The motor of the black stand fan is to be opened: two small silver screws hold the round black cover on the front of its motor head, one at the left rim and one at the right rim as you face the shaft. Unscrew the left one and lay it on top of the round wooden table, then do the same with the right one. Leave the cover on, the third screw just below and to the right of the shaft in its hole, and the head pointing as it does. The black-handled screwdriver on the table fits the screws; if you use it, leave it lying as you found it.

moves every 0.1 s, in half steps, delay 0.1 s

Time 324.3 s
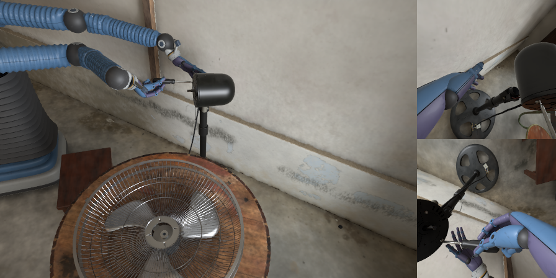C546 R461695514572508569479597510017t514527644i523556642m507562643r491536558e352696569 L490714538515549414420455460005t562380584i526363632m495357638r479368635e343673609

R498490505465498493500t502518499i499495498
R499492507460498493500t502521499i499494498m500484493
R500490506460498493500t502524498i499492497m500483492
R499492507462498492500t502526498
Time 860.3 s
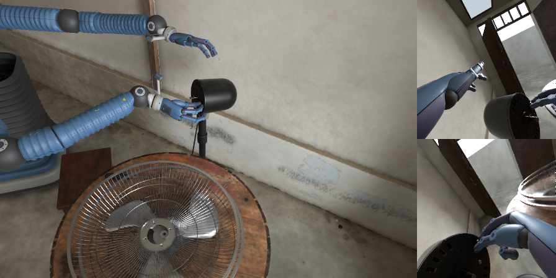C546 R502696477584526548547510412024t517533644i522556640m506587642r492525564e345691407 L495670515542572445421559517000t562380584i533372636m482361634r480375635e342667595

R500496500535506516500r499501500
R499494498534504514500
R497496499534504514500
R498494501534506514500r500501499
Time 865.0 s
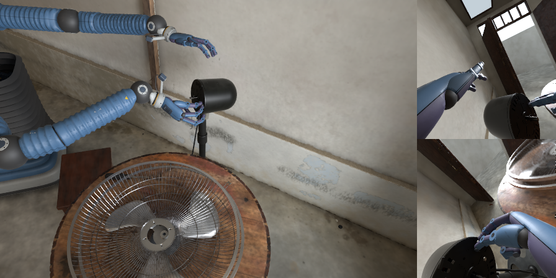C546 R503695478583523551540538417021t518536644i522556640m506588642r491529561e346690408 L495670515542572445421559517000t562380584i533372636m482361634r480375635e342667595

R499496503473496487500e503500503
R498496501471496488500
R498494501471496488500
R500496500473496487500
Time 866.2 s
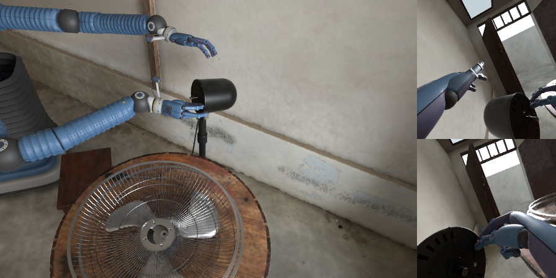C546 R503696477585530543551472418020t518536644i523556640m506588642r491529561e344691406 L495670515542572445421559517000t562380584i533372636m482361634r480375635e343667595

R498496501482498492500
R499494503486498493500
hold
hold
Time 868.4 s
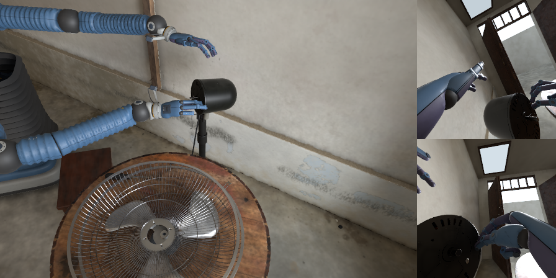C546 R502696476588531535547434441018t518538644i522555640m506588642r491529561e342691404 L495670515542572445421559517000t562380584i533372636m482361634r480375635e342667595

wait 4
Rt499494500i500501500
hold
Rt499494500
Rt499496500i500501500
Ri500501500
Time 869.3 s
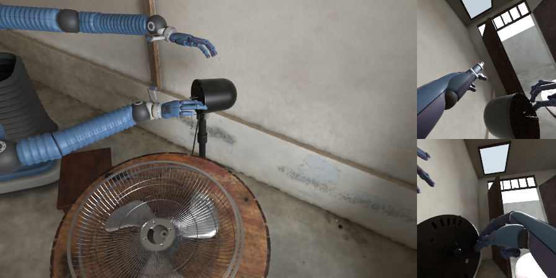C546 R503696476588531535547434441024t518532644i522556640m506588642r491529561e342691404 L495670515542572445421559517000t562380584i533372636m482361634r480375635e342667595

Ri500501500
hold
Ri500499500
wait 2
R494494500i500499500
R491494499i500499500
R490494498
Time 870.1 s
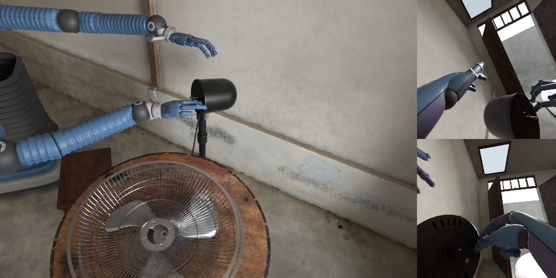C546 R502696476588531535547434441026t517531644i522555640m506588642r491529561e342691404 L495670515542572445421559517000t562380584i533372636m482361634r480375635e343667595

R490494498
hold
hold
hold
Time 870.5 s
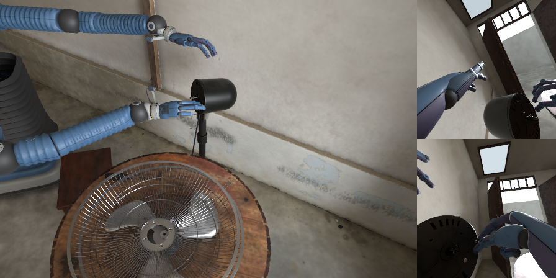C546 R501696475588531535547434441025t517531644i522555640m506588642r491529561e341691403 L495670515542572445421559517000t562380584i533372636m482361634r480375635e342667595

hold
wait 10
R499494503512502504500
R499494503526504511500e511500511
R501494502531506513500
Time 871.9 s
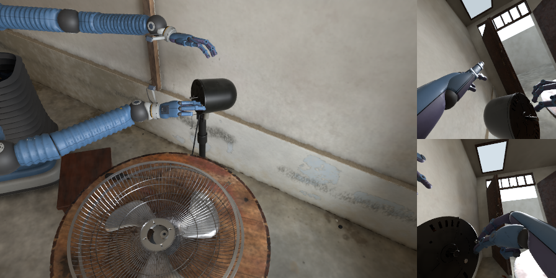C546 R501696476588531537548439437025t517531644i522555640m506588642r491529561e341692403 L495670515542572445421559517000t562380584i533372636m482361634r480375635e342667595

R501492502531506513500
R501494502531506513500
R501494502532506515500
R501494502532506515500e512500513
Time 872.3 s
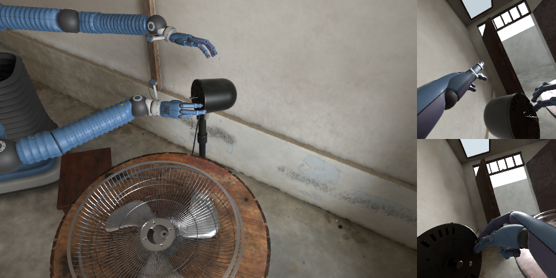C546 R502696476586530540550461423026t517531644i522555640m506588642r491529561e343691405 L495670515542572445421559517000t562380584i533372636m482361634r480375635e343667595

R499494503531506513500
R499492503531506513500
R501494502531504513500
R501494502531506513500
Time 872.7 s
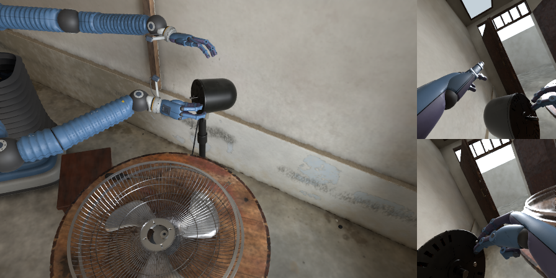C546 R502696476585529544549486414026t517531644i522555640m506588642r491529561e344691406 L495670515542572445421559517000t562380584i533372636m482361634r480375635e343667595

R501496502529506512500e512500513
R502496504518504508500
R501494502
R501496502
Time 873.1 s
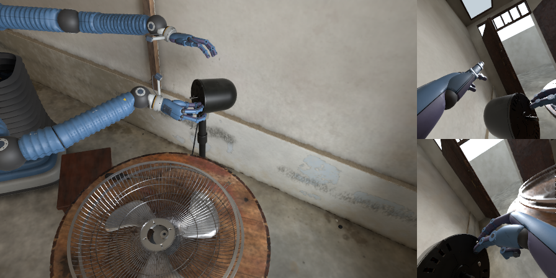C546 R503696477585527546547504412026t517531644i522555640m506588642r491529561e345690407 L495670515542572445421559517000t562380584i533372636m482361634r480375635e343667595

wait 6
R499496503
hold
R499494503
Rt501501500i500499500
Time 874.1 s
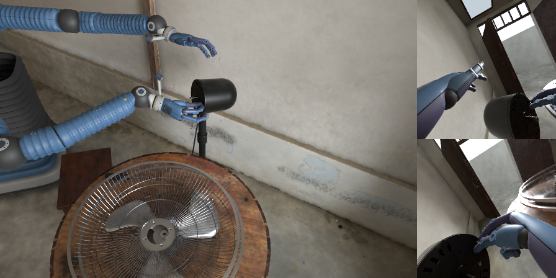C546 R503696477585527546547504412026t517531644i522555640m506588642r491529561e345690407 L495670515542572445421559517000t562380584i533372636m482361634r480375635e342667595

Rt501502499
hold
Rt500502500
Rt500499500
Rt500497500
Rt501506500i500497499
hold
hold
Rt501504500
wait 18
Rt502512499i499495498
hold
hold
Rt502510499
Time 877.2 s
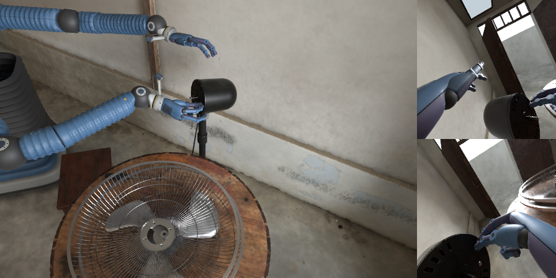C546 R503696477585527546547504412019t518536644i522552639m506588642r491529561e345690407 L495670515542572445421559517000t562380584i533372636m482361634r480375635e342667595

Ri500498499
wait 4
Rt500493501i499502500
hold
Rt499493501
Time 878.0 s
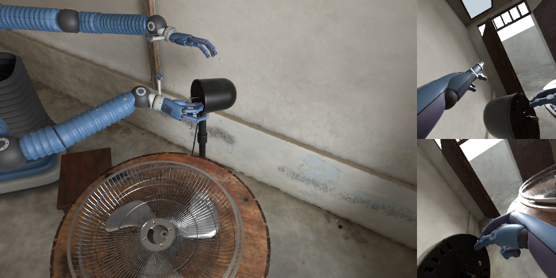C546 R503696477585527546547504412021t518534644i522552639m506588642r491529561e345690407 L495670515542572445421559517000t562380584i533372636m482361634r480375635e342667595

Rt499494500i499502499
Rt499496500i499502500
Rt500500499i500502500
Rt501504500i500502500
Rt501508499i501502499
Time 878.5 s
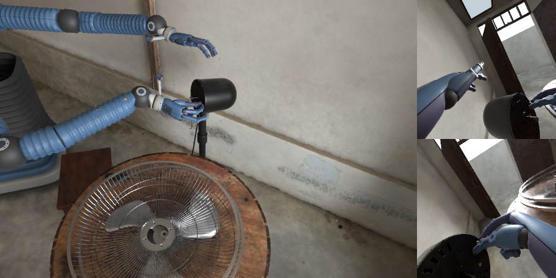C546 R503696477585527546547504412029t517528644i521556639m506588642r491529561e345690407 L495670515542572445421559517000t562380584i533372636m482361634r480375635e343667595

Rt501504500i500502499
Rt500503500i500502499
Ri500503499
Rt500499500i501503500
Rt500498501i501504501
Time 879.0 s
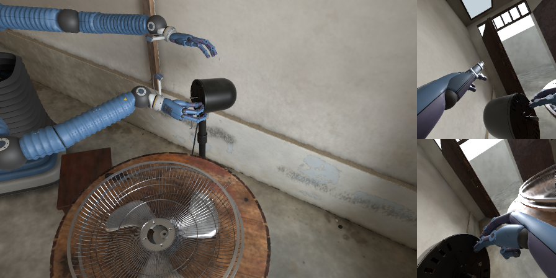C546 R503696477585527546547504412025t518533644i522559637m506588642r491529561e345690407 L495670515542572445421559517000t562380584i533372636m482361634r480375635e342667595

Rt500497501i501504501
hold
Ri500502500
Rt500500499
Rt500502499
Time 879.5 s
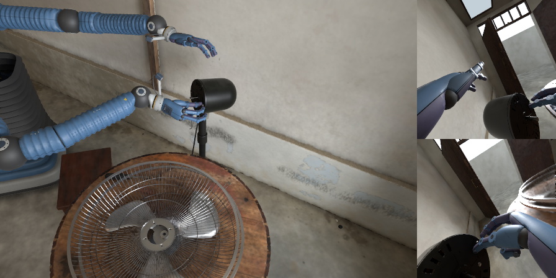C546 R503696477585527546547504412030t518531645i522564638m506588642r491529561e345690407 L495670515542572445421559517000t562380584i533372636m482361634r480375635e342667595

hold
Rt500503499
hold
Rt500501500
R496494500t500499500
R480490493501500502500t500498500
R467486488499500507500t500498500 L489494505
R475480491494500518500t500498500i500498500 L486494508e501494497
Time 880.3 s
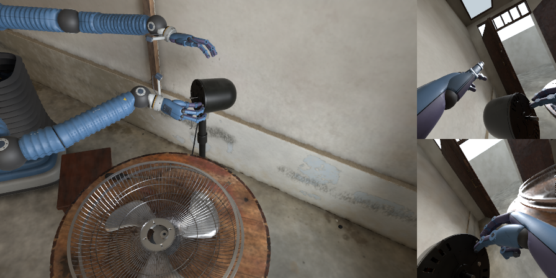C546 R502696476585527546546504412028t518532644i522564638m506588642r491529561e344690406 L495670515542572445421559517000t562380584i533372636m482361634r480375635e342667595

R491476499490500528500t500498500 L486494512
R500474504488500535500t500498500 L487494521
R501476502487500538500i500498500 L483498518
R503474501487500538500e533466534 L483496522e502502525
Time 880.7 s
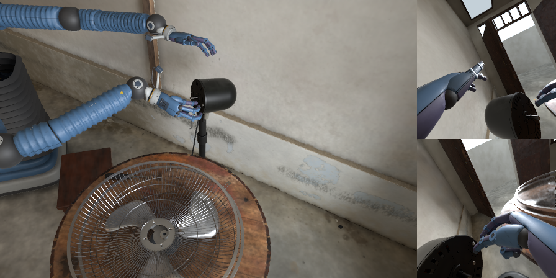C546 R499693475578545544545508411029t518531644i522562638m506588642r491529561e345685406 L494670517543572445421559517000t562380584i533372636m482361634r480375635e343666600

R503474501487500536500 L482494525e502496532
R501472502487500536500i500498500 L482492529e500498532
R503476501487500538500t500499500 L481494527e501502528
R503476503487500538500 L483494527e499500524
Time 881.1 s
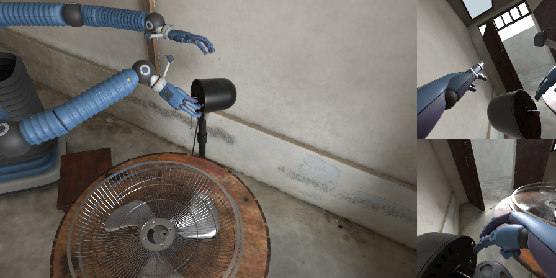C546 R499690475563567539543512410029t518530644i522561638m506588642r491529561e352677413 L493670521543572446421559517000t562380584i533372636m482361634r480375635e344665611

R503478503487500536500i500498500 L483496527e500500522
R503478501487500536500 L485496521e501500513
R504476500488500535500 L485494517e499500509
R503478503490500532500i500498500 L486496514e500500504
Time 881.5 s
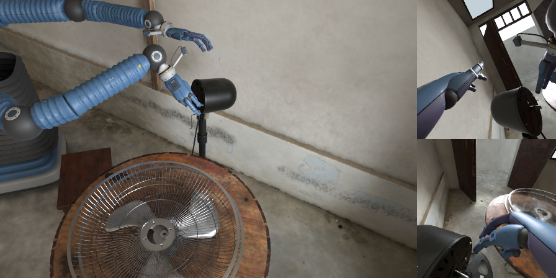C546 R499687475542585532539515409028t518530644i522558638m506588642r491529561e360669425 L491670526543572445421559517000t562380584i533372636m482361634r480375635e343663620

R503482503490502528500 L488494513
R501484502491502521500
R500488500493500514500i500500501 L493496503
R498492501495500509500
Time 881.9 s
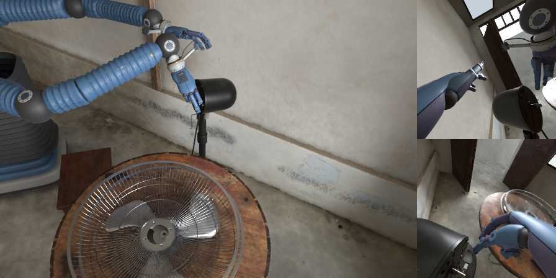C546 R499685474523594527535517408027t518530644i522556638m506588642r491529561e366663437 L490670529543572445421559517000t562380584i533372636m482361634r480375635e343661624

Ri500501501 L493494503500498500500
Ri500501501
hold
Ri500501501
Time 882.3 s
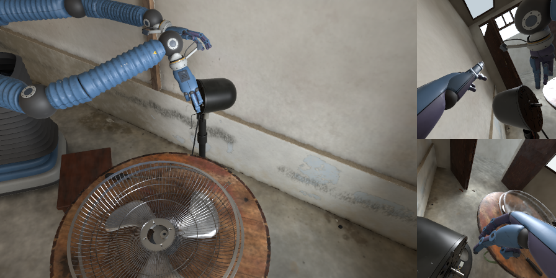C546 R499685474519595525535517408027t518530644i522557639m506588642r491529561e367662440 L489670529543572446421559517000t562380584i533372636m482361634r480375635e343660624

Ri500501501
Ri500501501 L494496500
Ri500501501 L493496499
Ri500502501
hold
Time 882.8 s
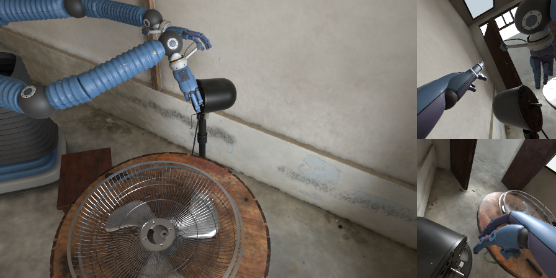C546 R499685474520595525535517408028t518530644i523559641m506588642r491529561e367662440 L489670529543572446421559517000t562380584i533372636m482361634r480375635e343660624

hold
Rt500497500i501503501m500499500
Rt499486502i500515504m499484495r500500501
Rt498470502i497533504m498461477r500500503
Rt498454496i496542500m499453459r500501506
Rt499461495i495534497m502464452r500502508
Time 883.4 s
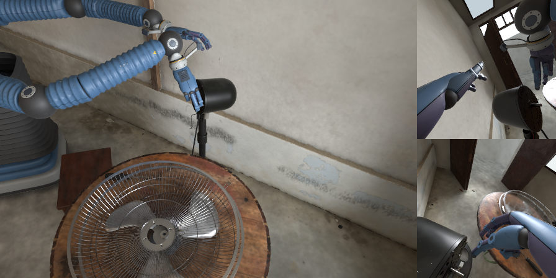C546 R499685474520595525535517408040t517517646i522576646m505569635r491529562e367662440 L489670529543572446421559517000t562380584i533372636m482361634r480375635e343660624

R496494502t500478495i495519496m502485467r500502507
Rt499486496i496507498m501496484
Rm500499492
Rm500500494
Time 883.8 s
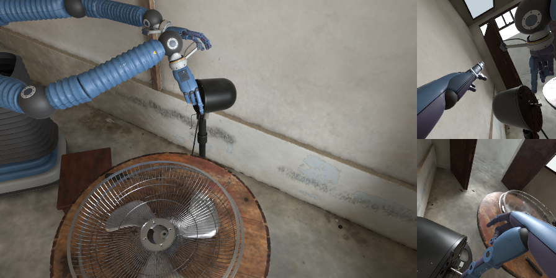C546 R499684474520595525535517408078t516479641i516611642m506534586r491531570e367662440 L489670529543572446421559517000t562380584i533372636m482361634r480375635e343660624

hold
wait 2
Rt500504502i500499500
Rt500508503i500496500
Rt500511502i500492500
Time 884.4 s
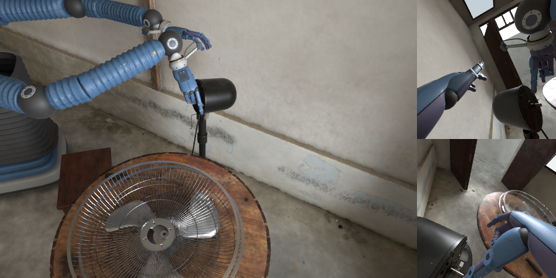C546 R499684474520595525535517408084t515474639i515611642m506534581r491531571e367662440 L489670529543572446421559517000t562380584i533372636m482361634r480375635e343660624

Rt500511502i500490500
Rt500509503i500490500
Rt500512501i500490500
Rt500512500i500490500
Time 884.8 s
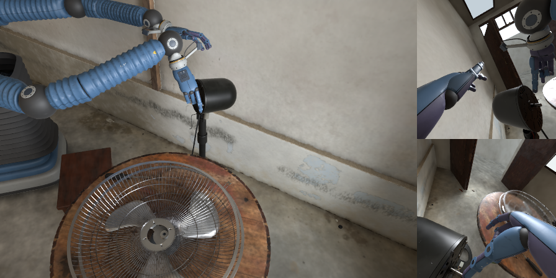C546 R499684474520595525535517408065t515487642i515600642m506534581r491531571e367662440 L489670529543572446421559517000t562380584i533372636m482361634r480375635e343660624

Rt500510498i500489500
Rt500500498i500489500
Rt499500500i500489500
Rt500503498i500489500
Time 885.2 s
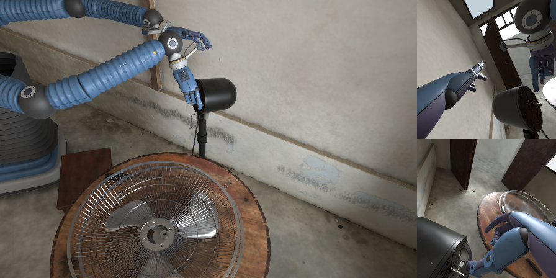C546 R499684474520595525535517408048t515497645i515586642m506534581r491531571e367662440 L489670529543572446421559517000t562380584i533372636m482361634r480375635e343660624

Rt500507499i500489500
Rt500506500i500489500
Rt500507501i500489500
Rt500510501i500489500
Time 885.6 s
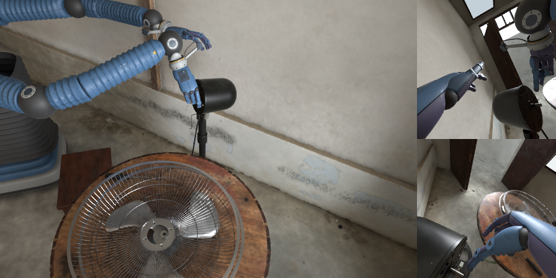C546 R499684474520595525535517408038t515500643i515572642m506534580r491531571e367662440 L489670529543572446421559517000t562380584i533372636m482361634r480375635e343660624

Rt500511501i500494500
Rt500512501i500495500
Rt499512501i500496500
Rt499512500
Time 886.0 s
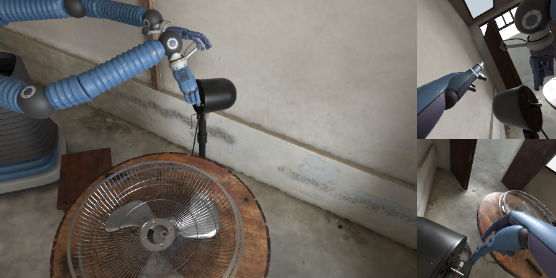C546 R499684474520595525535517408023t516511644i515562642m506535580r491531571e367662440 L489670529543572446421559517000t562380584i533372636m482361634r480375635e343660624

Rt499502500i500497499m500499500r500500499
Rt499503500i500495498m500499497r500501497
Rt498501500i499500500m500499500r500501500
Rt499505500r500500501
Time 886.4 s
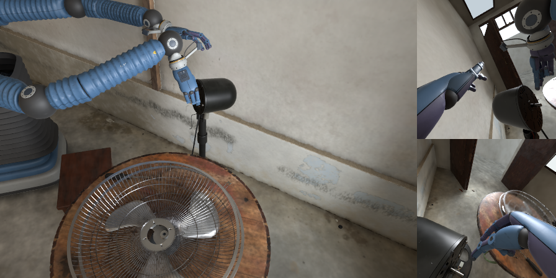C546 R499684474520595525535517408014t516518645i516557641m506536579r491532569e367662440 L489670529543572446421559517000t562380584i533372636m482361634r480375635e343660624

hold
Rt499505500
Rt499501500i501498500
Rt499504500i501496499m500499498r500500498
Rt498501500i500499500m500498501r500500499
Rr500500501
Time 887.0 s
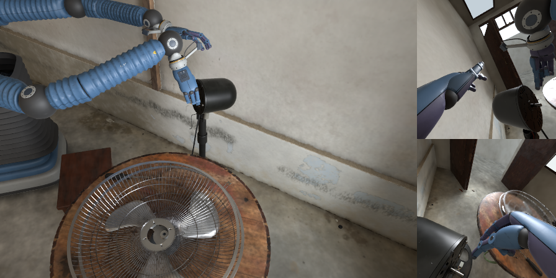C546 R499684474520595525535517408011t516521645i516557642m506536579r491531570e367662440 L489670529543572446421559517000t562380584i533372636m482361634r480375635e343660624

Rt499504500i500498499m501498499r500500499
Rt499504500m501499496r500501497
Rm500500496r500500496
Rm500500496r500501496
Rt498499500i499503501m500498502r500499503
